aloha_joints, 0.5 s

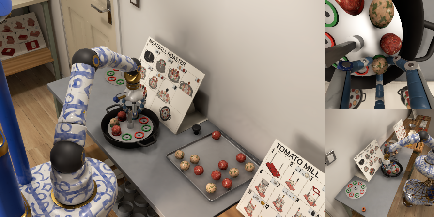R joints -50 51 -24 80 24 54 -42, 506 320 44, -2 1 -100, 47 88 0, 36, tips 0 -27 146, 23 13 146, -22 12 146. Torso joints 515. Base. Camera -266 -990 1235, 46 65 -61, 81 -58 0
[-0.870, 0.888, -0.411, 1.402, 0.415, 0.947, -0.729, 0.25, 0.000, -0.027, 0.146, 0.023, 0.013, 0.146, -0.022, 0.012, 0.146, 0.515, 0.000, 0.000, 0.000]

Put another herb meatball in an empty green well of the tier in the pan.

[-0.878, 0.860, -0.427, 1.404, 0.411, 0.974, -0.729, 0.31, 0.000, -0.030, 0.147, 0.026, 0.015, 0.146, -0.026, 0.015, 0.146, 0.515, 0.000, 0.000, 0.000]
